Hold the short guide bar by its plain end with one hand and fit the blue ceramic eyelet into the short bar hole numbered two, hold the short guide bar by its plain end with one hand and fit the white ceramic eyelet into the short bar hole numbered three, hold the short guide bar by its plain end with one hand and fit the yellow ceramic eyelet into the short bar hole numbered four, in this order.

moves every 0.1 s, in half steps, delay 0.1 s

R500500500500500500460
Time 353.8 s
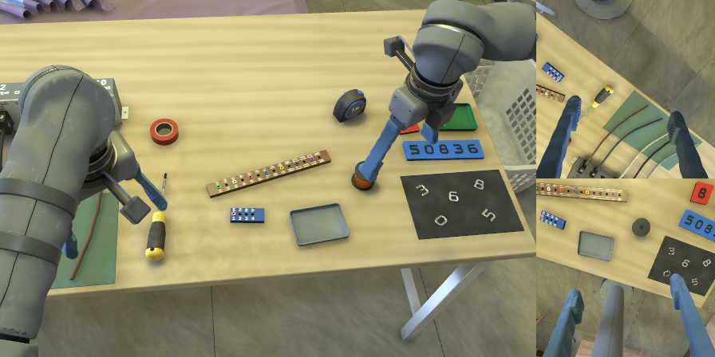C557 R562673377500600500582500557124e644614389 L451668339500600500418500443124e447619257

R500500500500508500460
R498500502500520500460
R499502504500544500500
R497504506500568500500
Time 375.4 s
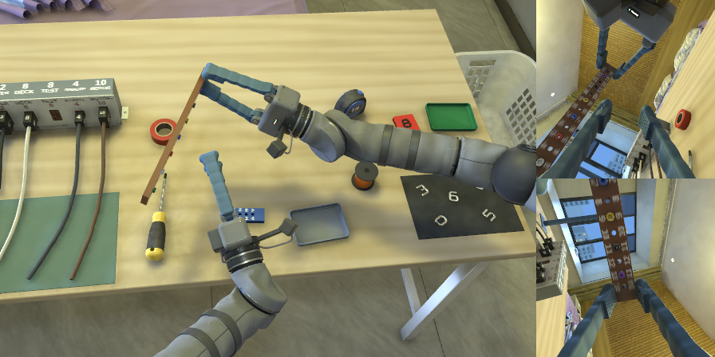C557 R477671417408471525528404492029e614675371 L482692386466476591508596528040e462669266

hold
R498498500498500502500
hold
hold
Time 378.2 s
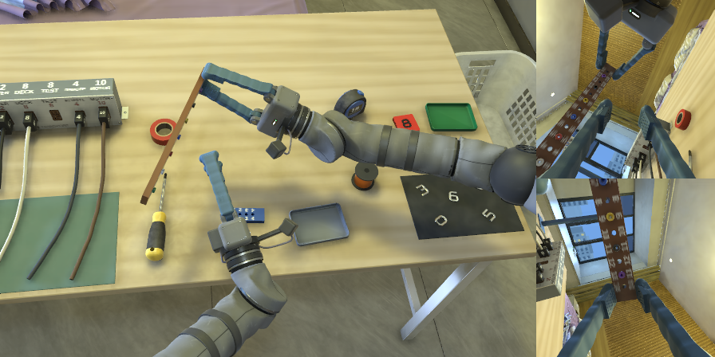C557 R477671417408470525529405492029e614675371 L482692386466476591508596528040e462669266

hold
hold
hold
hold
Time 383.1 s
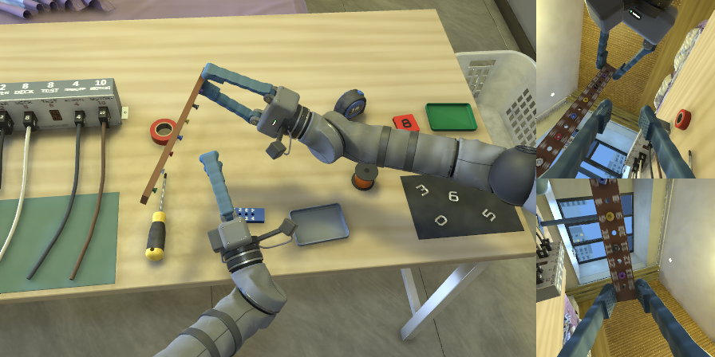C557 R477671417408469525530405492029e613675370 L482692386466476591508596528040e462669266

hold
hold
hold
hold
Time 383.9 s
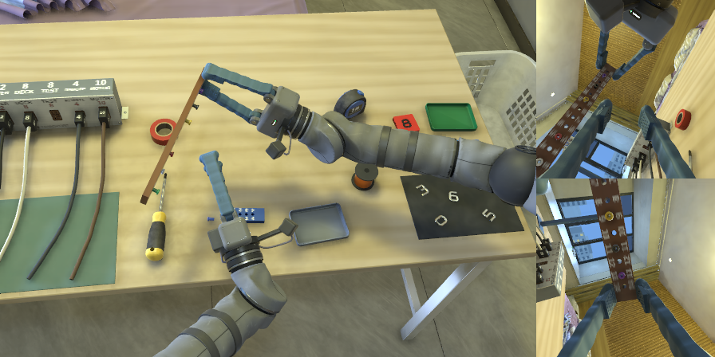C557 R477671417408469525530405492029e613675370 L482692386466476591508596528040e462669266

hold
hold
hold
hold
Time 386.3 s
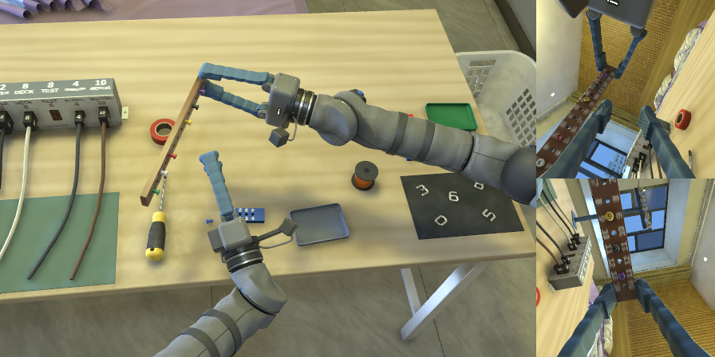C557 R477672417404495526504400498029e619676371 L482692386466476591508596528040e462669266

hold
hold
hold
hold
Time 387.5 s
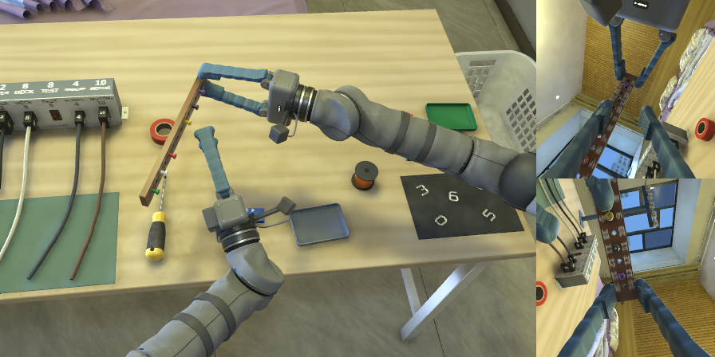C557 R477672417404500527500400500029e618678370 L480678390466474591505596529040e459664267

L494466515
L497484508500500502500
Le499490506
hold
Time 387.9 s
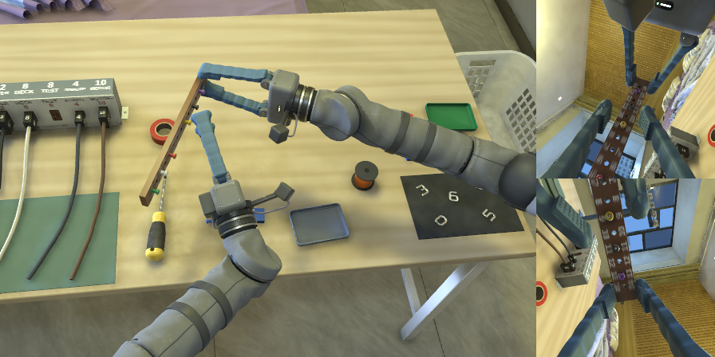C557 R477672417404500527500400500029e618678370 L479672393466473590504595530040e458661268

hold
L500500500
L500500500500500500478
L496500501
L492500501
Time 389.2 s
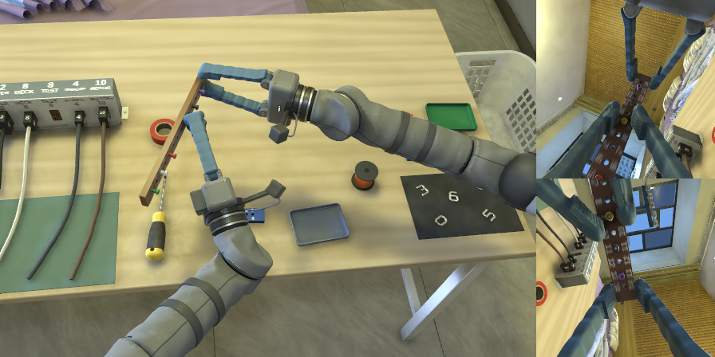C557 R477672417404500527500400500029e618678370 L475672394467473590504595530018e457659268

hold
hold
hold
L500500500502500502490
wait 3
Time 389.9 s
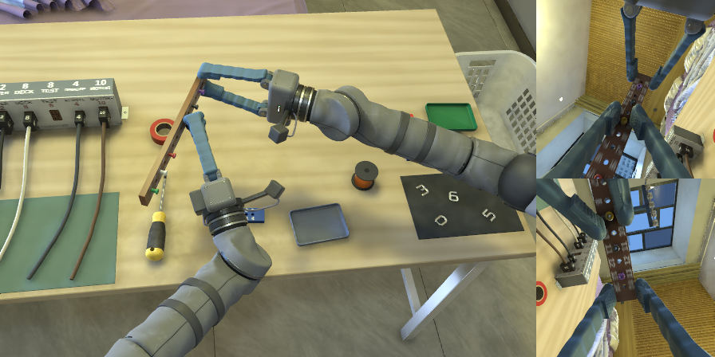C557 R477672417404500527500400500029e618679369 L475672394467472590503595530008e457659268

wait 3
L502500500
L506500497
L508500497
L514500496
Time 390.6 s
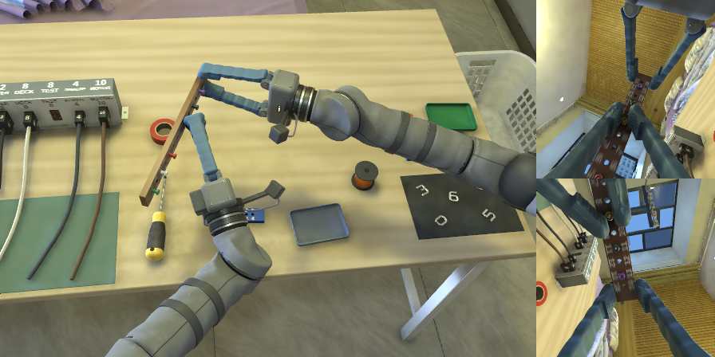C557 R477672417404500527500400500029e618678370 L475672394467472590503595531008e457659268

L516500496
L516500496
L512500496
L510500499
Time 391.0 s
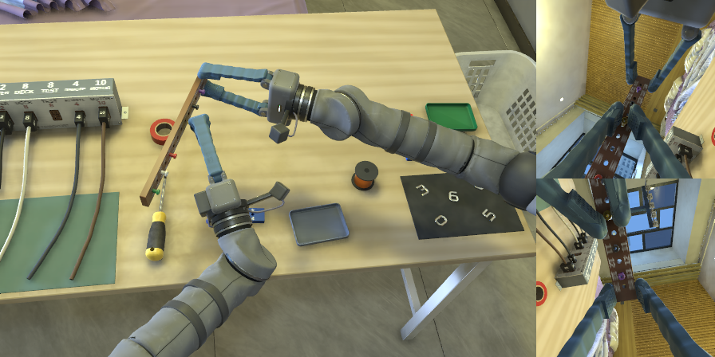C557 R477672417404500527500400500029e618678370 L477672393467472590503595531008e458660268

L506500499
hold
hold
L503502490497504494500
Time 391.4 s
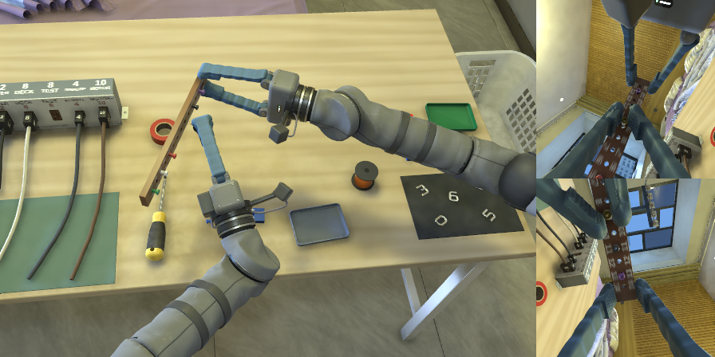C557 R477672417404500527500400500029e618678370 L478672393467472590503595531008e458660269

L503506477496508484500
L504514457492514469500
L504524443490520455500
L509540432486526441500
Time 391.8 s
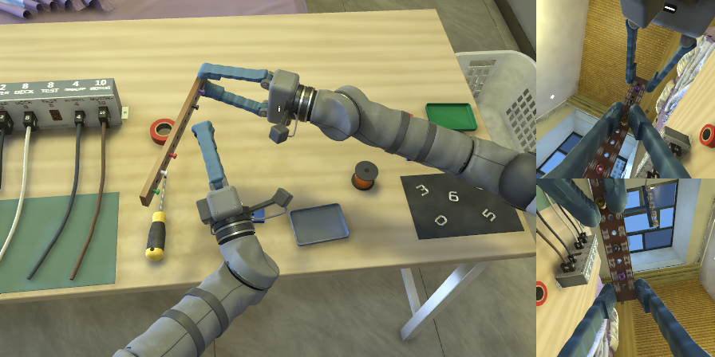C557 R477672417404500527500400500029e618678370 L479673389469478592514595527008e456659265

L512552430483526436500
L515566433480526430500
L518578439478522428500e480478426
L518588445478520428500e485482437
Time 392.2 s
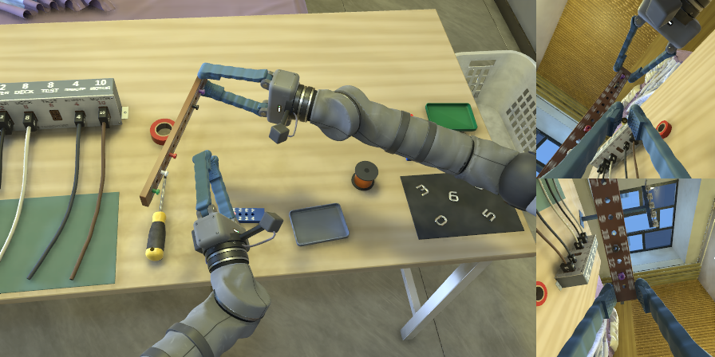C557 R477672417404500527500400500029e618678370 L481682378477496597549586515008e451656252

L519596451476516427500
L518602459474512427500
L519606465472510427500
L518608471468506428500
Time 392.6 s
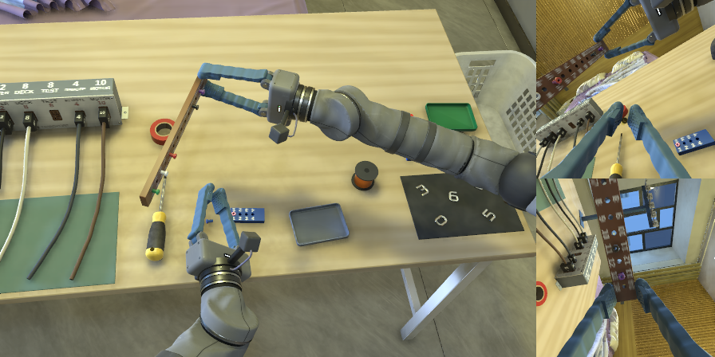C557 R477672417404500527500400500029e618678370 L483697371488516598579561500008e449654243

L519606477466502430500
L517604479464500430500
L514600484464496432500
L510592488468496442500
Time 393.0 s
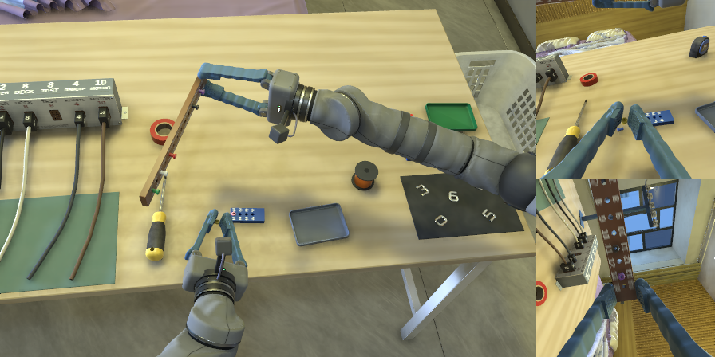C557 R477672417404500527500400500029e618678370 L486713367500536593596526490008e449655240

L509582493473496453500
L505566495481496468500
L503550495
L502532498
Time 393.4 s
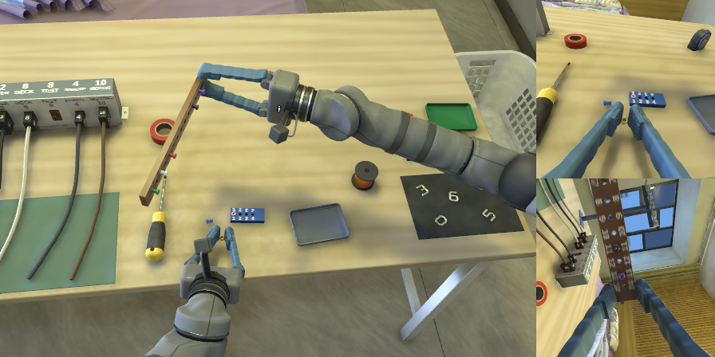C557 R477672417404500527500400500029e618678370 L487726366508547588600500491008e450656242

L500518500
L500508500498500500500
L500504500498500500506
hold
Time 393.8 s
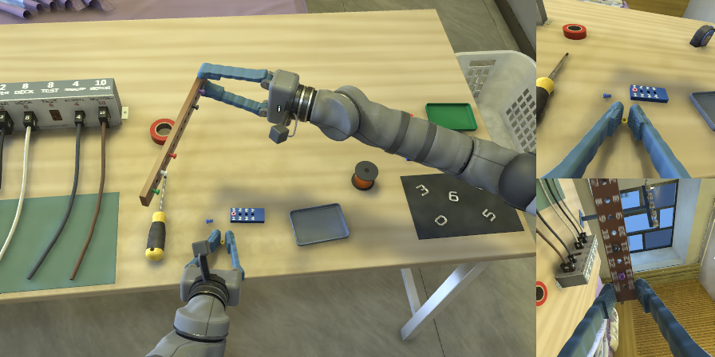C557 R477672417404500527500400500029e618678370 L488729366508549587600498491008e451657243

hold
hold
hold
hold
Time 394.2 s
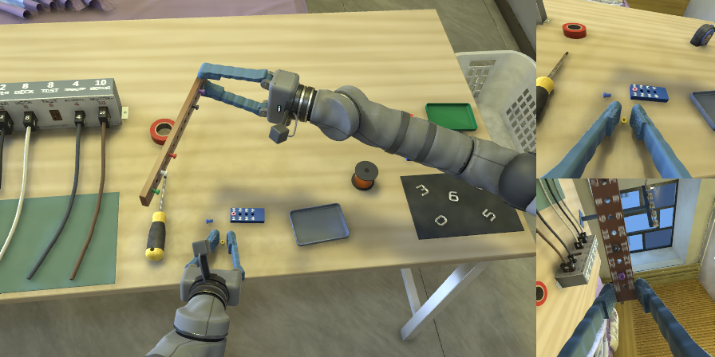C557 R477672417404500527500400500029e618678370 L488729366508549587600498491014e450657243

hold
L500496498
L499488496500500500505
L497472494503502506500
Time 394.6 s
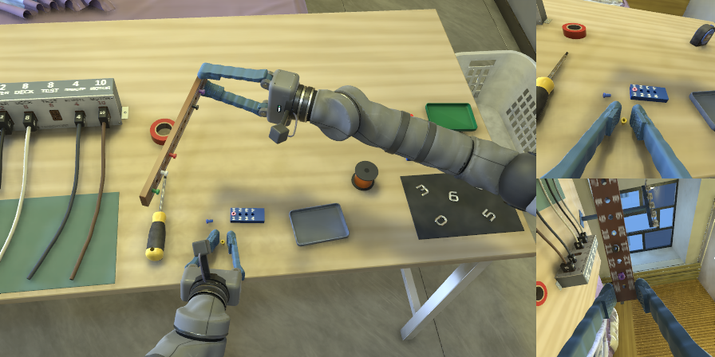C557 R477672417404500527500400500029e618678370 L488729366508549587600498491014e450657243

L495452493508502513500
L493432493516504528500
L491416493524504543500
L485402494532504556500
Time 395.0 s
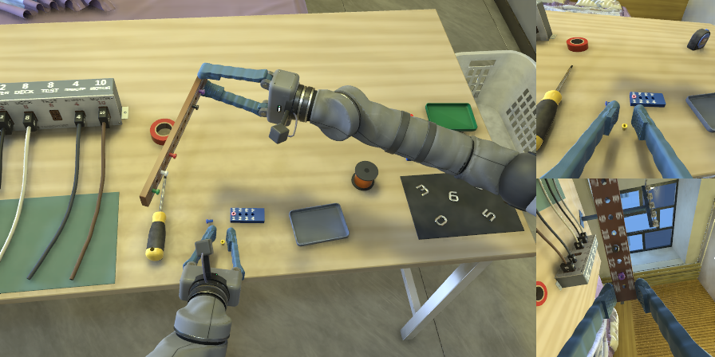C557 R477672417404500527500400500029e618678370 L487721365506545589599507490019e449654241

L481394495536504566500
L477388493537502574500e496490474
L473384494537498576500
L471382496535494578500
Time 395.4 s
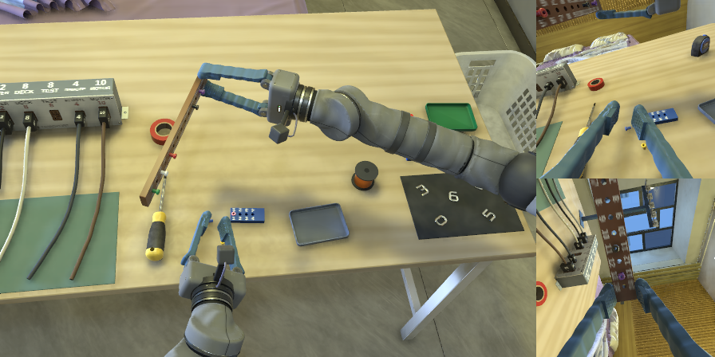C557 R477672417404500527500400500029e618678370 L484705364494529596590543493019e449653236

L469386496533490578500
L465390499529486579500
L466398501527482579500
L467408507525478579500
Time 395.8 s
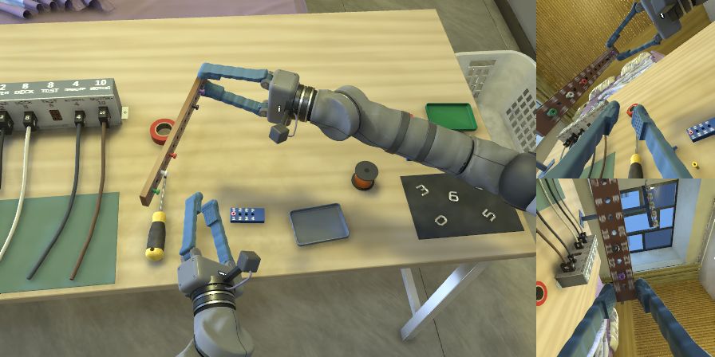C557 R477672417404500527500400500029e618678370 L479688363482507598564577507019e448652234

L467420511523474578500
L468438515520472574500
L470454516517472566500e509522547
L472470516513476551500
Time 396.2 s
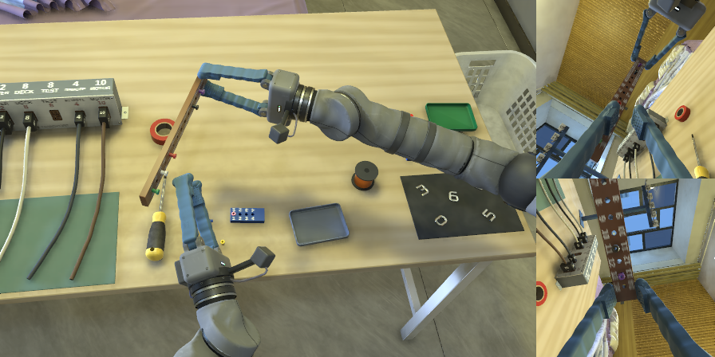C557 R477672417404500527500400500029e618678370 L473675365471485594526594523019e449654238

L474482516509482535500
L477490511505490520500
L481496507
L486498504
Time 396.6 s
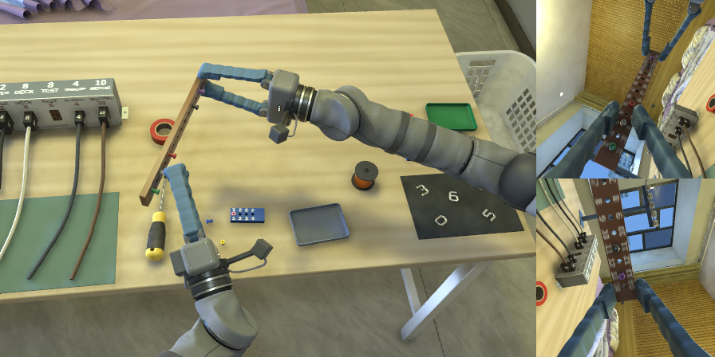C557 R477672417404500527500400500029e618678370 L469672367466474591505596529019e450656244

L492500503
hold
hold
hold
hold
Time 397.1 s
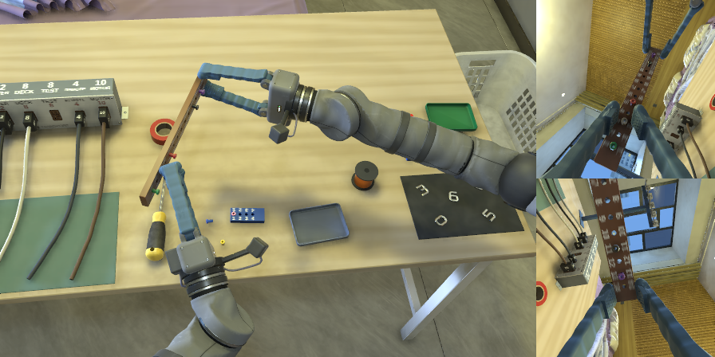C557 R477672417404500527500400500029e618678370 L468672368466474590504596529019e450655244

L500500500500500500489
hold
hold
hold
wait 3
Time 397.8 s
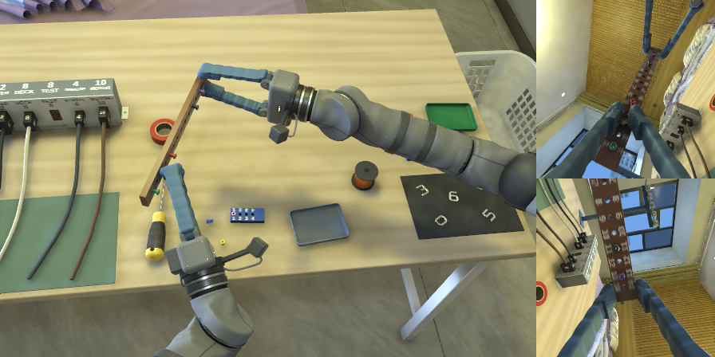C557 R477672417404500527500400500029e618678370 L468672368466474590504596529008e450655244

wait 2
L502500500
L506500499
L508500497
L512500496
L516500496
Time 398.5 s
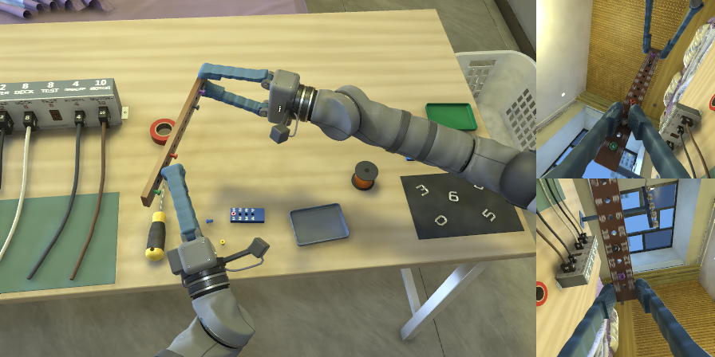C557 R477672417404500526500400500029e618678370 L469672367466474590504596529008e450656244

L518500496
L514500496
hold
hold
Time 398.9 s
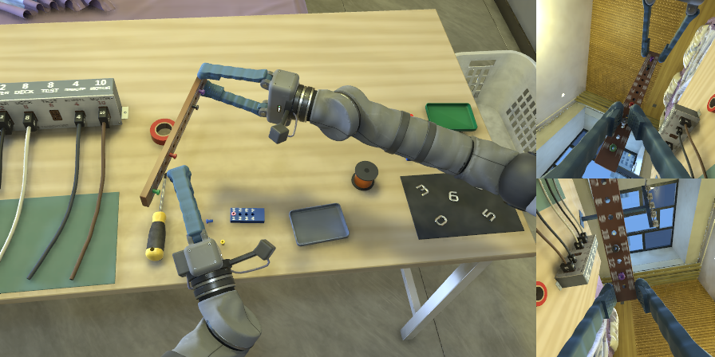C557 R477672417404500527500400500029e618678370 L471672367466474590504596529008e450656244

L502500500
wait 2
L504502497499502494500
L505506491498508484500
L508514485494514469500
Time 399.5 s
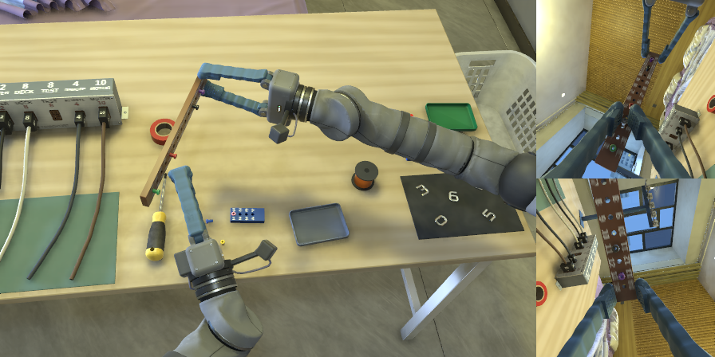C557 R477672417404500527500400500029e618678370 L471672367466474590505596529008e450657244

L509524481490522455500
L513538480486526441500
L514550482483526434500
L514566486480524430500
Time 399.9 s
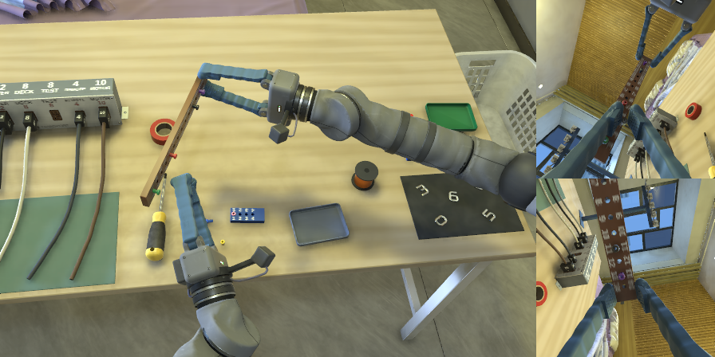C557 R477672417404500527500400500029e618678370 L473676364471485594527593523008e449654238

L513578490480522428500
L511588494478520426500e495482477
L510596497476516427500
L508602501472514427500
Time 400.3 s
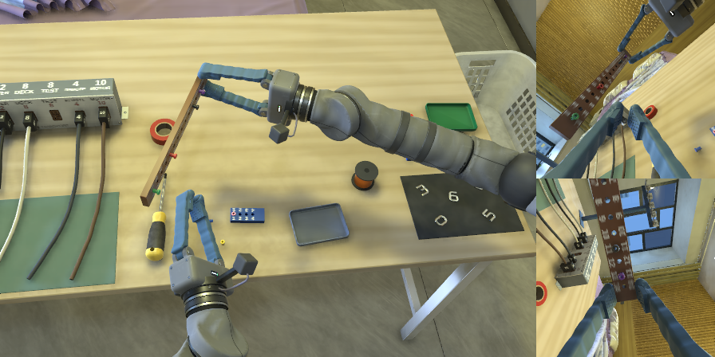C557 R477672417404500527500400500029e618678370 L475687362481504598563578509008e448651233

L508606503470510428500
L507606505468506428500
L507606505466502428500
L507602505466500430500
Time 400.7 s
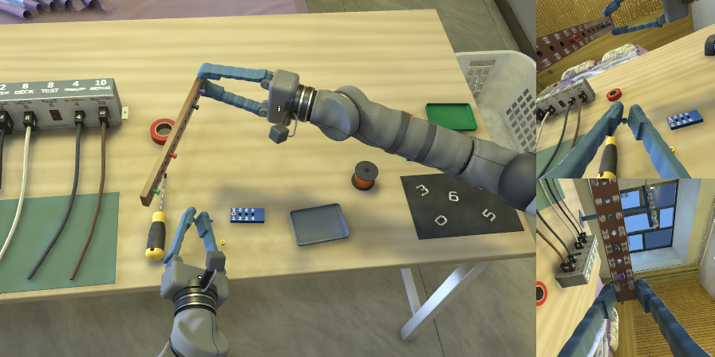C557 R477672417404500527500400500029e618678370 L476703363493525597588547494008e448650232

L505600505464498432500
L505592503467496440500
L503582504471494452500
L502566502479496469500
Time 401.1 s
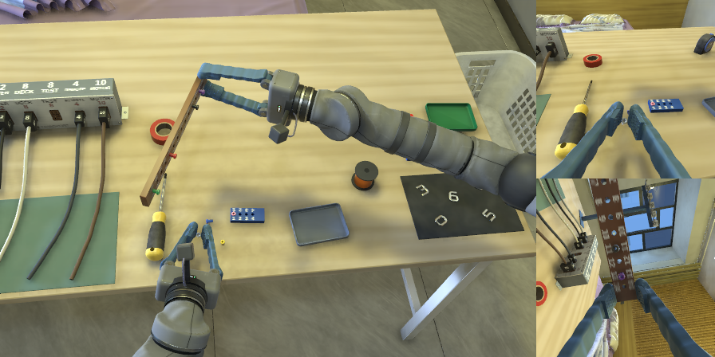C557 R477672417404500527500400500029e618679370 L477719364505542590599511490008e448651236

L502550500487498482500
L500532500
L502520498
L500510500
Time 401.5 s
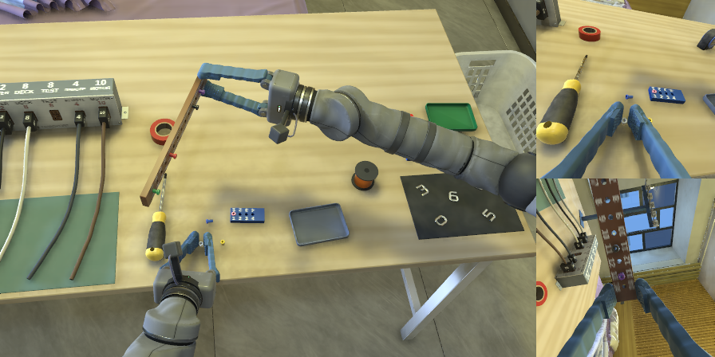C557 R477672417404500527500400500029e618678370 L477728364510549586599496491008e449653239

L500504500500500500506
hold
hold
hold
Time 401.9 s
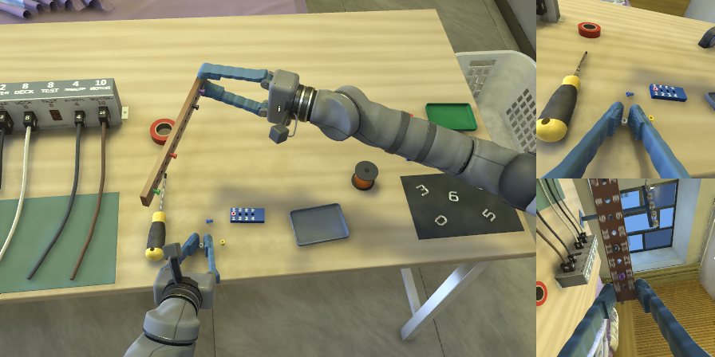C557 R477672417404500527500400500029e618678370 L477729364510550586599495491008e449654240

hold
hold
hold
R502500500495500497500
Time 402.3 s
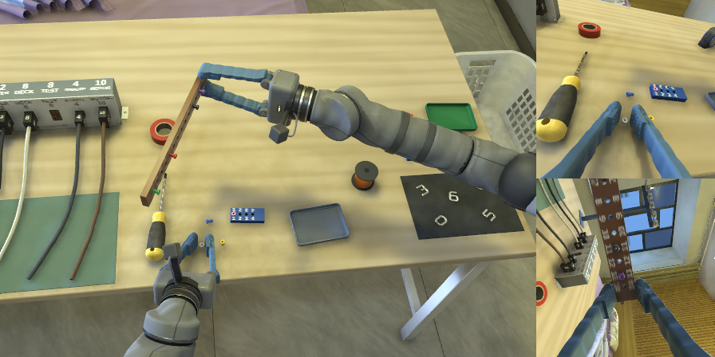C557 R477672417404500527500400500029e618678370 L477729364510549586599495491014e449654240

R504502499491500491500
R506506499481500482500
R510510499474502475500
R518512499468504470500
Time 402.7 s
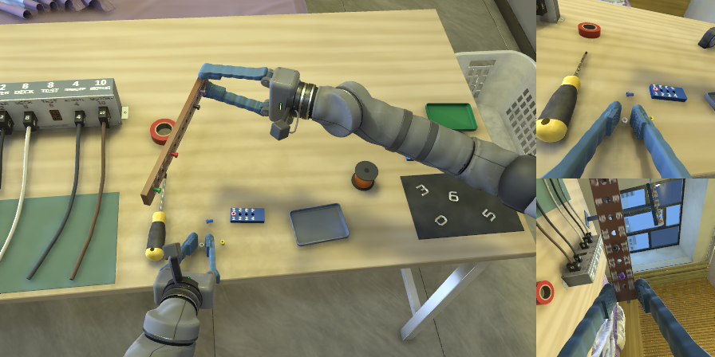C557 R478673417404507527494400505029e618679369 L477729364510549586599495491014e449654240

R527516502465506467500
R535518503463508465500
R543522502462508463500e513456535
R551528501462510461500 L500494498
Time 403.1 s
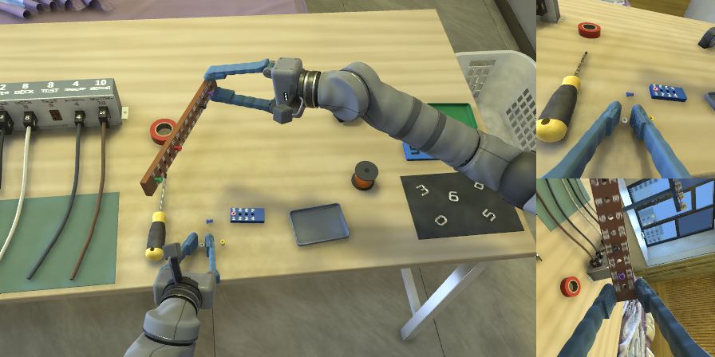C557 R482676417408528526478405524029e617678370 L477729364510549586599495491014e449654240

R557530502462510461500 L500488498500500500516
R561536502462512461500 L499476496498498498500
R567536503464514461500 L499468496493494493500
R571540500464516461500 L500464498483486482500
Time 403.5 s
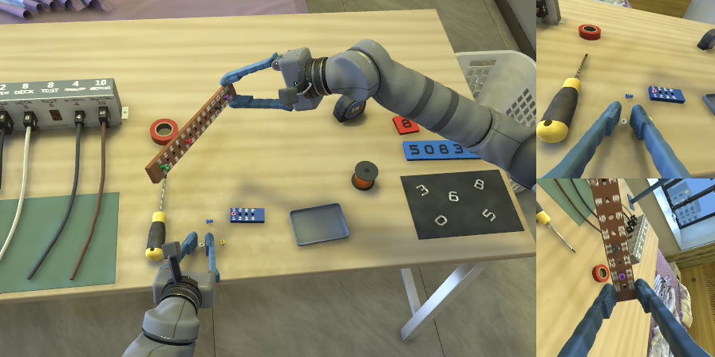C557 R490681417417551524462418543029e620671375 L477727364510550586600495492014e449652239

R575542502466518460500 L500466502476478471500
R577546501466518460500 L499474506466470462500
R579548503468520460500 L499482508460462457500
R579552501468520460500 L497486510457456456500
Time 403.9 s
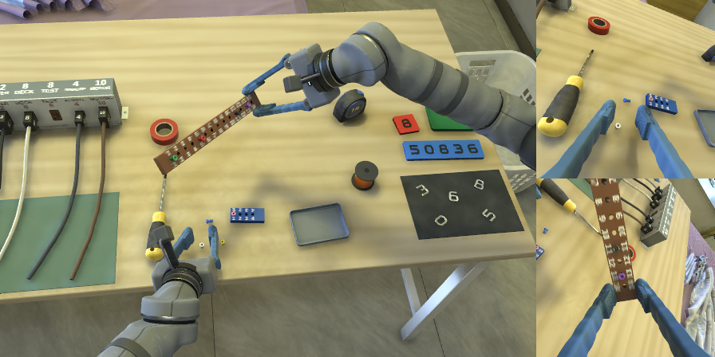C557 R502688417433571520451437560029e622664380 L477722364509559580598479505030e446641244

R581552501470522460500 L498490512455452456500
R581554501472522459500 L496494515456448458500e517410591
R581556503474524459500 L496494517454446460500e520436582
R579556501476524459500 L499498518455444464500e520468568
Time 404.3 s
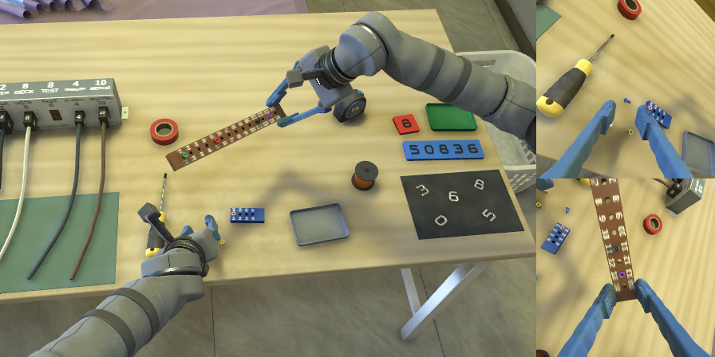C557 R514696417452586514448458575029e623658382 L477721366506574567585461536030e447626257

R575558502476526459500 L504500518455444466500e521482566
R573560500478526459500 L508504517457442468500
R569562500480526458500e473462506 L506504517457440470500
R567566501482526458500 L504506518460436473500
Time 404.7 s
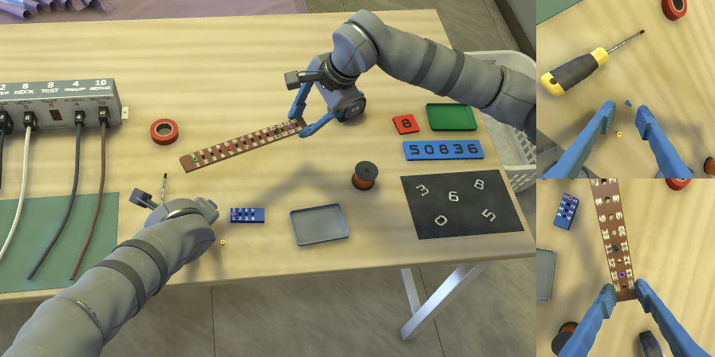C557 R526706418474596508452480586029e622654384 L477721369503587549561460568030e450622268

R563568501484524460500 L504508518460434477500
R559580500487520467500 L503510518461434481500
R553588501490516475500 L503512518460432485500e548506584
R540592500494510483500 L502516516460432487500
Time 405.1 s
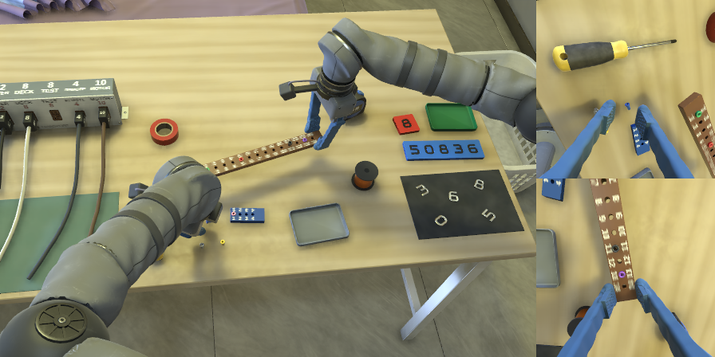C557 R536717418495600502461496592029e616650384 L477722372500595530528471592030e456619281

R528584500497506490500 L504520514462432491500
R516566500 L504524512465436495500
R510546499 L503528510469442498500
R504528499 L503530508476456499500
